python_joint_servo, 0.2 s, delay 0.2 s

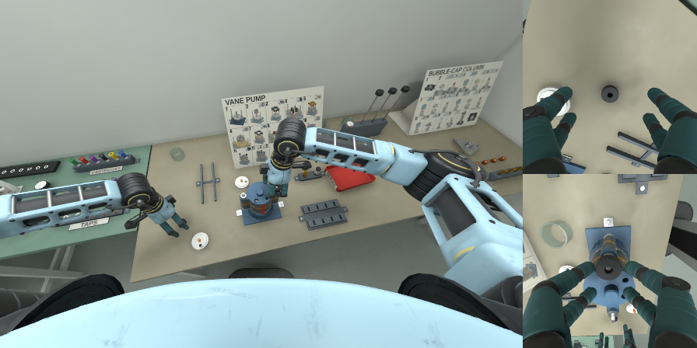R joints 66 31 -80 110 -107 87 68, 395 -34 949, -2 13 -99, -99 -16 0, 35, tips 18 -25 131, 19 26 131, -19 25 131, -19 -25 131. L joints 84 79 -122 126 -115 61 95, 321 308 849, 0 0 -100, 75 66 0, 89, tips 18 53 131, 19 -52 131, -19 -52 131, -19 52 132. Torso joints 762. Base. Head 0 57. Camera 123 1 1449, 54 0 -84, 0 -100 0
right.servo_j([1.156, 0.543, -1.396, 1.924, -1.871, 1.523, 1.180])
right.gripper.move(0.035)
right.move_thumb(0.018, -0.025, 0.131)
right.move_index(0.019, 0.026, 0.131)
right.move_middle(-0.019, 0.025, 0.131)
right.move_ring(-0.019, -0.025, 0.131)
left.servo_j([1.465, 1.386, -2.123, 2.196, -2.014, 1.061, 1.655])
left.gripper.move(0.089)
left.move_thumb(0.018, 0.053, 0.131)
left.move_index(0.019, -0.052, 0.131)
left.move_middle(-0.019, -0.052, 0.131)
left.move_ring(-0.019, 0.052, 0.132)
torso.move(0.762)
base.move(0.000, 0.000, 0.000)
head.move(-0.001, 0.995)

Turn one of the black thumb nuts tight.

right.servo_j([1.240, 0.510, -1.473, 1.867, -1.734, 1.584, 0.036])
right.gripper.move(0.034)
left.move_index(0.019, -0.053, 0.131)
left.move_ring(-0.019, 0.052, 0.131)
head.move(-0.003, 0.996)
